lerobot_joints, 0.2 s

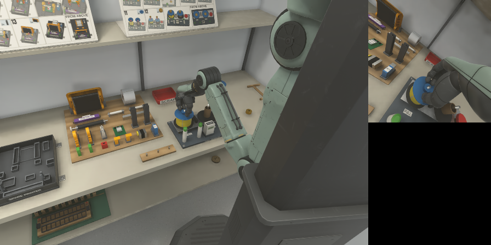R joints -24 -7 131 -3 -87 4, 456 177 112, 0 0 -100, 94 34 0, 33, tips 20 30 148, 31 82 150, 8 82 150, -13 48 79. Torso joints 628. Base. Camera -332 297 747, 74 -11 -67, -10 -99 6
{"j1.pos": -23.8, "j2.pos": -7.2, "j3.pos": 131.0, "j4.pos": -2.5, "j5.pos": -86.8, "j6.pos": 3.5, "grip.pos": 28, "thumb_x.pos": 19.8, "thumb_y.pos": 30.2, "thumb_z.pos": 148.3, "index_x.pos": 31.1, "index_y.pos": 82.1, "index_z.pos": 149.7, "middle_x.pos": 8.5, "middle_y.pos": 82.0, "middle_z.pos": 149.6, "ring_x.pos": -13.3, "ring_y.pos": 48.2, "ring_z.pos": 79.5, "t1.pos": 627.5, "forward.pos": 0.0, "left.pos": 0.0, "turn_left.pos": 0.0}

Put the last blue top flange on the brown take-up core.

{"j1.pos": -22.7, "j2.pos": -5.1, "j3.pos": 133.1, "j4.pos": -1.8, "j5.pos": -91.0, "j6.pos": 2.4, "grip.pos": 28, "thumb_x.pos": 20.0, "thumb_y.pos": 30.6, "thumb_z.pos": 148.4, "index_x.pos": 31.1, "index_y.pos": 81.1, "index_z.pos": 149.7, "middle_x.pos": 8.5, "middle_y.pos": 81.0, "middle_z.pos": 149.6, "ring_x.pos": -13.3, "ring_y.pos": 48.2, "ring_z.pos": 79.6, "t1.pos": 627.5, "forward.pos": 0.1, "left.pos": 0.0, "turn_left.pos": 0.0}
